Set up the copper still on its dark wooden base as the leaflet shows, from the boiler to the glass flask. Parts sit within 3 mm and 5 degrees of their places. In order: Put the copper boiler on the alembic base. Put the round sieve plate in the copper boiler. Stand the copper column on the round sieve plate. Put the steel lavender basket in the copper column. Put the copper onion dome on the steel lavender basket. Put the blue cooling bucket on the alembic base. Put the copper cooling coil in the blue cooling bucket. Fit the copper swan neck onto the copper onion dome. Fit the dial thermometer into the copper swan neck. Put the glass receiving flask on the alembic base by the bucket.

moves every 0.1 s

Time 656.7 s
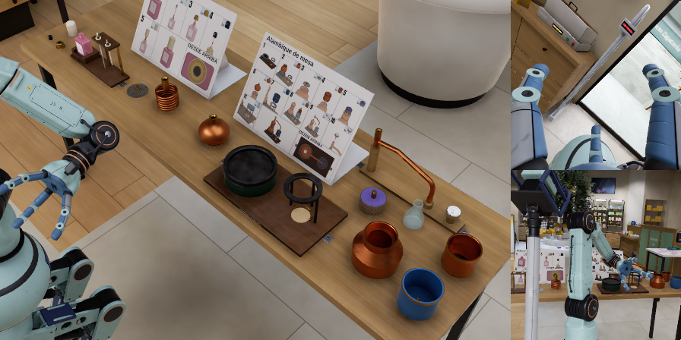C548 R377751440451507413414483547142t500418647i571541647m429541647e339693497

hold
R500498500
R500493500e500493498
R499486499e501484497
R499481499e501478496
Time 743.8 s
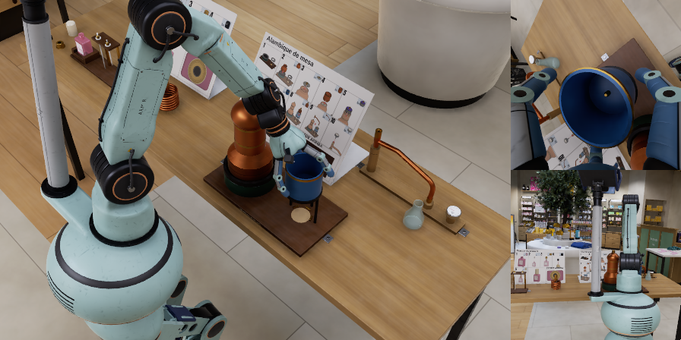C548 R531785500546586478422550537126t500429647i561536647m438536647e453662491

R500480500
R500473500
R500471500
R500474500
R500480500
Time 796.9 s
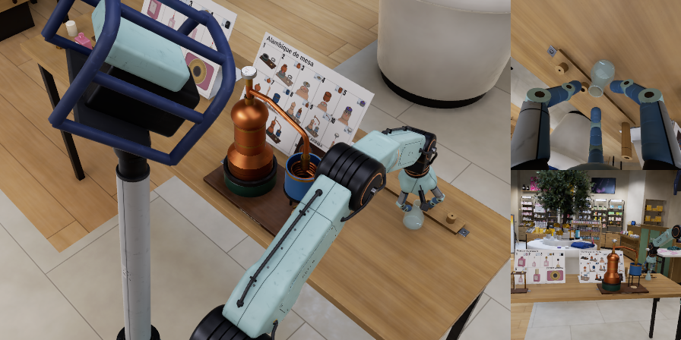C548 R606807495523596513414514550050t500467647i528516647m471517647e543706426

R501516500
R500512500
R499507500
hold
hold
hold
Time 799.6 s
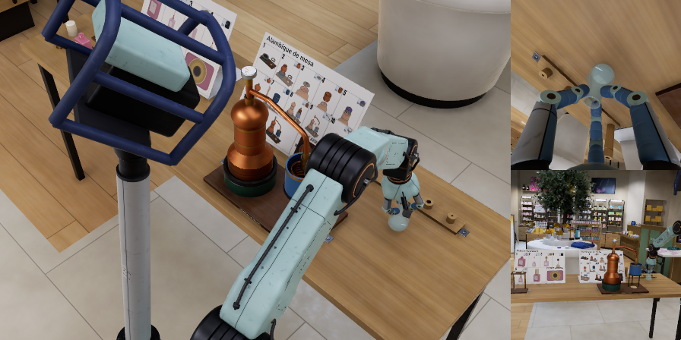C548 R592807490522597512414513549021t500480647i514508646m484510647e538698424

R446491480498499503500t500511495i490494495m513490493
R445491479498499504500i490493494
R444492479498498503500m513489493
R445495479498496502500
R445498479499495501500
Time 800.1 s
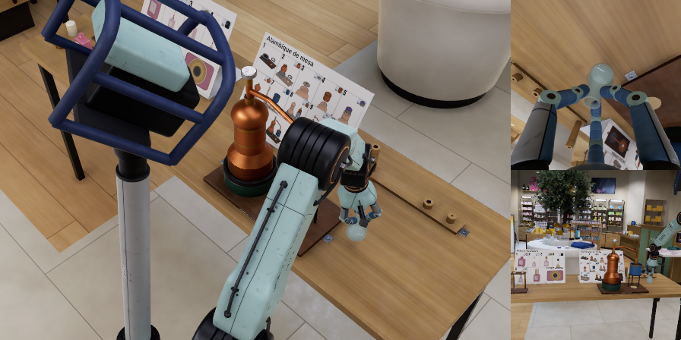C548 R562803478518598511411511544020t500480647i513508646m484510647e524681417

R445499479
R445500480499498501500
R444500481499497501500
R443501490500497501500
R443503504500497501500
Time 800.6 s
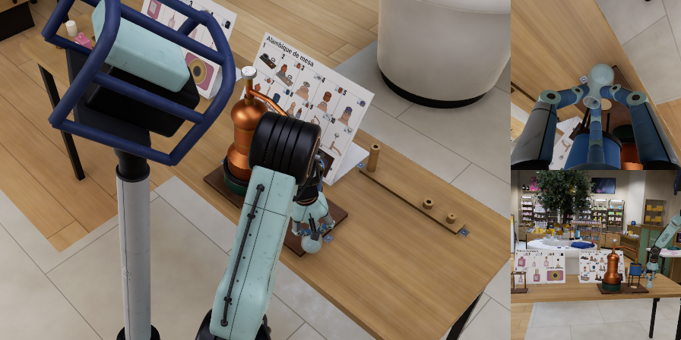C548 R532803470517598512409511539020t500480647i513508646m484509647e512672411

R450505519499497501500
R460506532499497501500
R473505535500498501500
R483504528i492494495
R491502518501499501500
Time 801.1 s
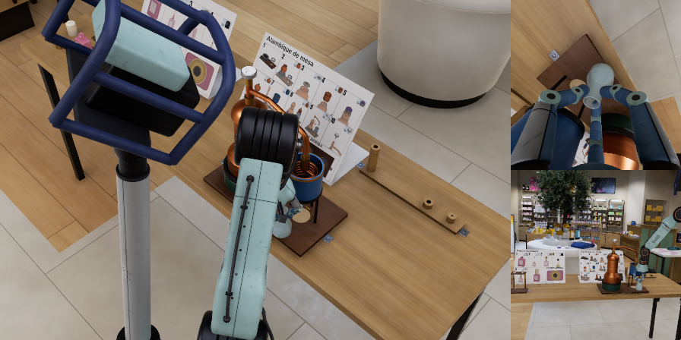C548 R515806485516598512407511536020t500480647i513508646m484509647e504677421

R496501508
hold
hold
hold
hold
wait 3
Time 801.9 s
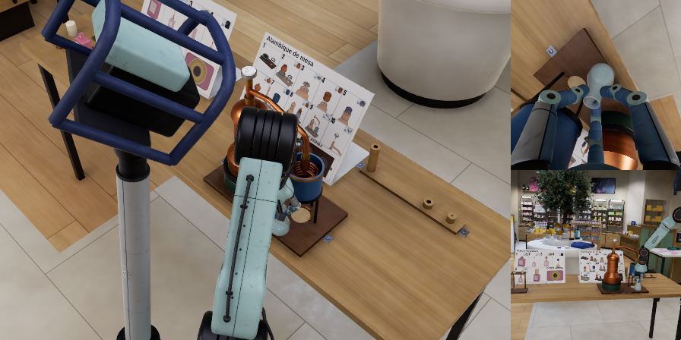C548 R515806486516598513407510536020t500480647i513508646m484509647e504677422

R500501499500500499500
R501501499501500499500i492494496m513488492
R500501500501500499500
R500501500501500499500
R500501499501500498500
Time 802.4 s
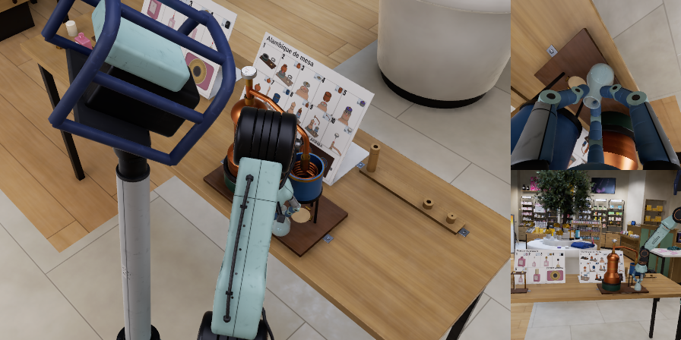C548 R515807486518597514407512536020t500480647i513508646m484509647e504677422

R501501499502500498500
R500501499
R500502499501500499500
R500502499501500499500
R500502499501500499500t499512495i493494496
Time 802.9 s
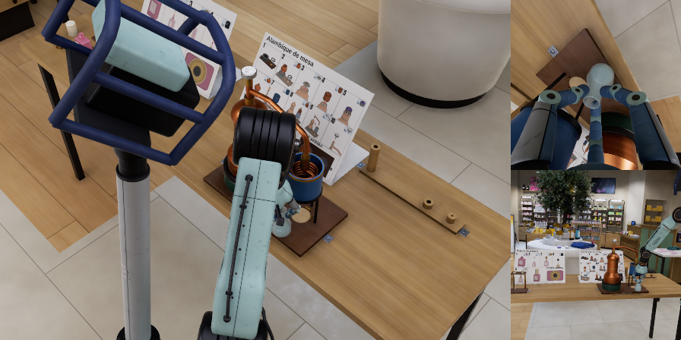C548 R515807485520597516408513536020t500480647i513508646m484509647e503677422

R500502500501500499500
R500503500
R500504500
R500504500
hold
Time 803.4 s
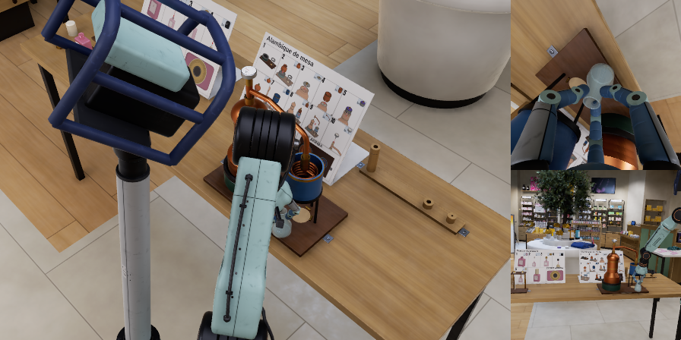C548 R515809485521596517408513536020t500480647i514508646m484509647e503678422

R500500499
hold
R500500500
hold
Rt499512495i494494497
hold
Rt500506498i497497499m507494497
Rt500500499i499500500m500499500
Rt500498500i502501500m498501500
R500501499t500496500i503502500m497502500
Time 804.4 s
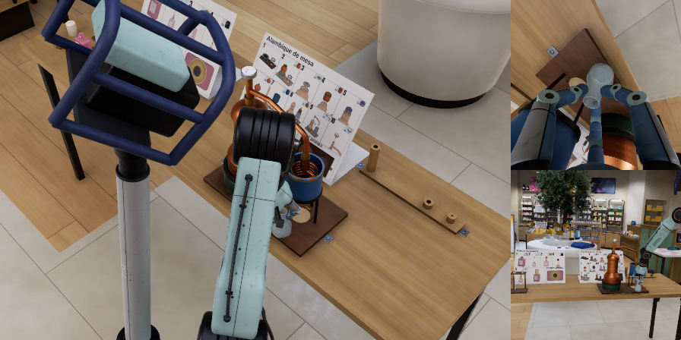C548 R515809485521596517408513536024t500478647i515509646m482510647e503678422

Rt500490500i511506500m491505499
Ri511506500m490506499
Rt500495499m494504499
hold
R497498498t500501500i501501500
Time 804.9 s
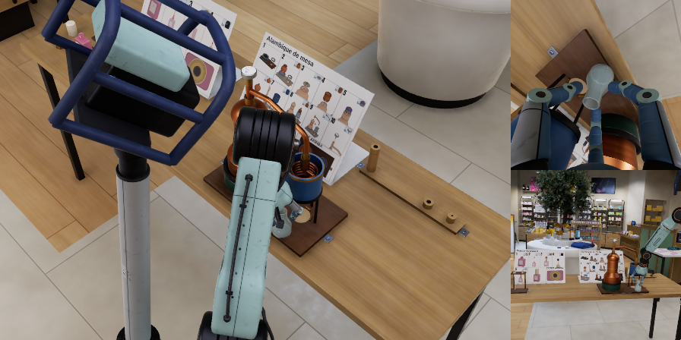C548 R515809485521596517408513536045t500469646i526515646m474515646e503678422

R492495493
R487492490
R485492488
R489494490
R495497496
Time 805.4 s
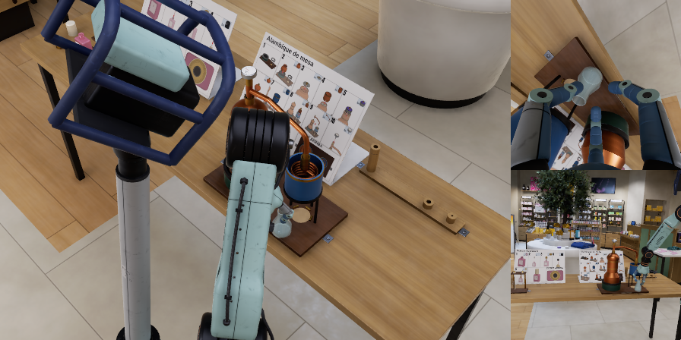C548 R509805480521596517408513536044t500470647i526515646m474515646e501674418

R499500499500500500500
hold
hold
R498504497503499496500t500505500i496498500m504498500
R496509494506498492500
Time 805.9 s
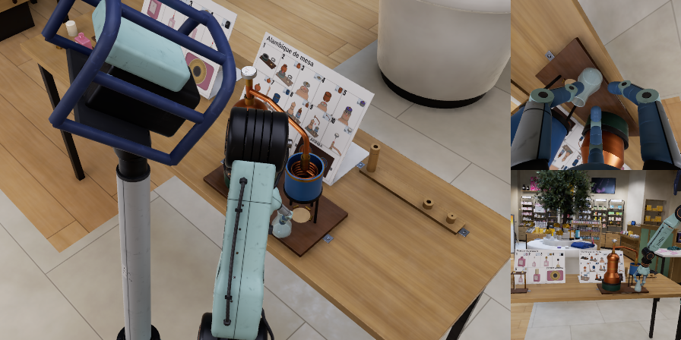C548 R509806479525595521408516535040t500473647i524514646m475515646e500674418

R492512491509497490500t500505500i496498500m504498500
R492513491510497489500t500505500i496497500m504498500
R494514494509498489500t500505500i496497500m503498500
R496517497508498491500t500505500i496497500m503497500
R498520499508498492500t500505500i496498500m503497500
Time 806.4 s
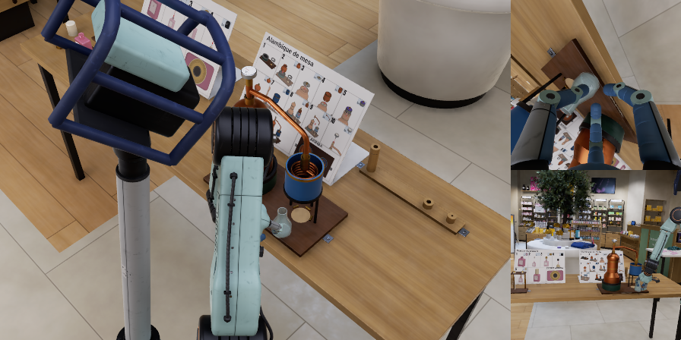C548 R506814476540584536410528534026t500480647i518510647m480511646e494678424

R500522500507498493500t500505500i496498500m504498500
R501522501506498494500t500505500i496498500m504498500
R501518502505498495500t500505500i496498500m504498500
R501511501t500505500i496498500m504498500
R500504500t500504500i496497500m504498500
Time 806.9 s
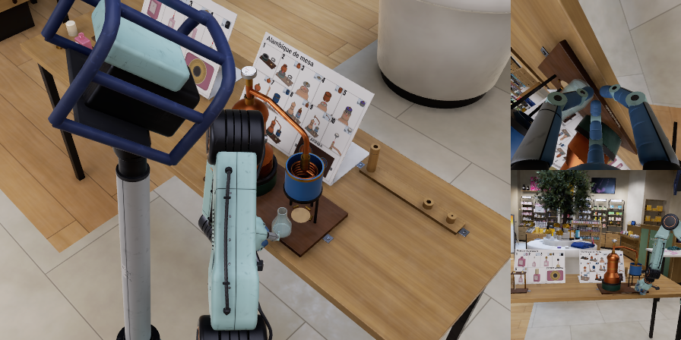C548 R507823477546577544412533534013t500488647i513507647m486508646e490689435

Ri496497500m504498500
Rm504498500
Ri499500500m501500500
Rt500504498i495498497m504497497
Rt500501500i499500500m502498500
Rt500499501
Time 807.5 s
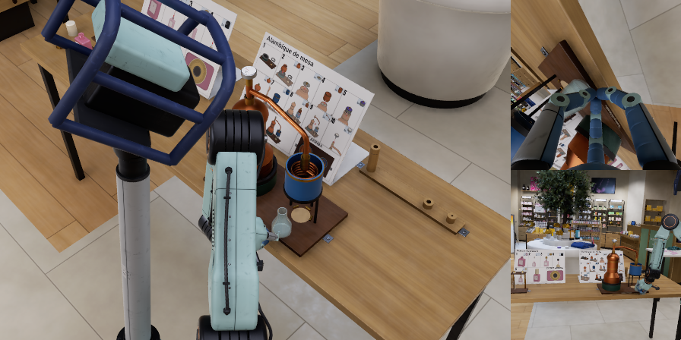C548 R507823477546577544412533534002t500492646i508505645m491505645e490689435

R501500500t500498501
R503500502
R506500504
R507500505500501499500
R507500506
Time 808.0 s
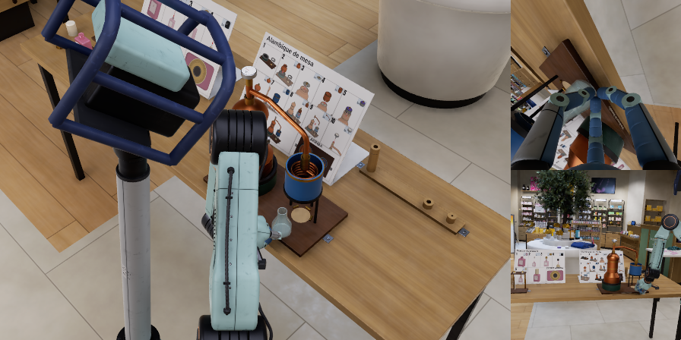C548 R508823478546577544412533534004t500490647i509505647m491505647e492689435

R508500507
R509500508
R509500509
R509500509
R509499509
